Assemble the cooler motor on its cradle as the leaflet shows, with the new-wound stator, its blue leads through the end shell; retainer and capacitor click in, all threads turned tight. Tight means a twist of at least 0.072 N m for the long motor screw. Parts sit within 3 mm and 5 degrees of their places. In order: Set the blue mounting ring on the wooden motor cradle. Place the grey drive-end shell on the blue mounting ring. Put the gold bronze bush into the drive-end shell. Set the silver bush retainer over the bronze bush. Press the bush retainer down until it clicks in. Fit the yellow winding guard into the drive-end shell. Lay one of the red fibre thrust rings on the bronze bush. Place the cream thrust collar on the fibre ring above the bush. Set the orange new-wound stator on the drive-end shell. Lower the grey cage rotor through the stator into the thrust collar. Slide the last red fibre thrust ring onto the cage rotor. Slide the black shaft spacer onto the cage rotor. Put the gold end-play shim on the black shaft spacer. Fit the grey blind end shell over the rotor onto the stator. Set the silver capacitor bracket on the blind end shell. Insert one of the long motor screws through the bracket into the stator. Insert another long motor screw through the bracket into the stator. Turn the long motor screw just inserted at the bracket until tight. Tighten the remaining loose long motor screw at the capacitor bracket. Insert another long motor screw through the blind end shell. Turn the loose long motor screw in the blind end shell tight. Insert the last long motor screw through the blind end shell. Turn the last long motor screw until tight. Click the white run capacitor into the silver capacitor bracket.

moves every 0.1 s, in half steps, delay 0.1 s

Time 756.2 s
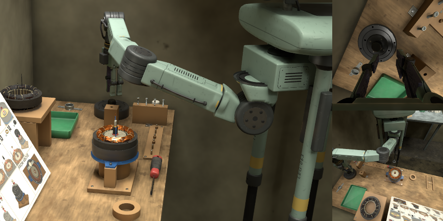C521 R460664722500600499550499414042e485615636

R494510527
hold
hold
hold
hold
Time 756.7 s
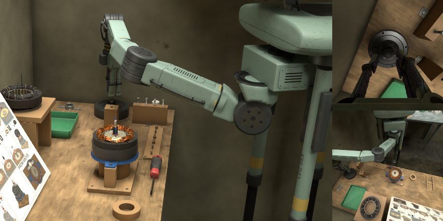C521 R459667729500600500545500411042e485617643

hold
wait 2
R500514500
R500528500501502499500
R500536500
R500534500
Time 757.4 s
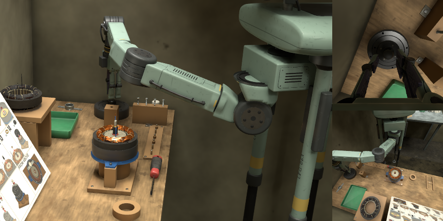C521 R459670729500600500544500410042e485619643

R500530500
R501522499
R501512499
hold
hold
